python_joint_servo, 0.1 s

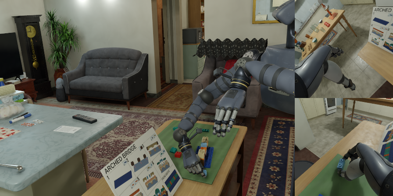R joints 38 38 -67 74 110 -53 -43, 454 -116 30, -46 30 -84, 51 86 3, 17, tips 14 23 125, 16 64 126, 7 45 63, -10 43 56, -22 41 51. L joints 95 41 -81 118 61 -105 95, 532 162 395, 0 0 -100, -91 -42 0, 96, tips 15 12 123, 21 -106 124, 4 -106 125, -13 -107 122, -28 -104 102. Torso joints 729. Base. Camera 1082 935 792, -31 -90 -29, -94 35 -6
right.servo_j([0.670, 0.672, -1.175, 1.289, 1.919, -0.928, -0.758])
right.gripper.move(0.017)
right.move_thumb(0.014, 0.023, 0.125)
right.move_index(0.016, 0.064, 0.126)
right.move_middle(0.007, 0.045, 0.063)
right.move_ring(-0.010, 0.043, 0.056)
right.move_little(-0.022, 0.041, 0.051)
left.servo_j([1.652, 0.716, -1.418, 2.066, 1.059, -1.827, 1.666])
left.gripper.move(0.096)
left.move_thumb(0.015, 0.012, 0.123)
left.move_index(0.021, -0.106, 0.124)
left.move_middle(0.004, -0.106, 0.125)
left.move_ring(-0.013, -0.107, 0.122)
left.move_little(-0.028, -0.104, 0.102)
torso.move(0.729)
base.move(0.000, 0.000, 0.000)

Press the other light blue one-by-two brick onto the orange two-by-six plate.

right.servo_j([0.657, 0.613, -1.130, 1.142, 2.033, -1.049, -0.810])
right.gripper.move(0.002)
right.move_thumb(0.015, 0.038, 0.121)
right.move_index(0.017, 0.050, 0.121)
right.move_ring(-0.011, 0.042, 0.056)
right.move_little(-0.021, 0.041, 0.051)
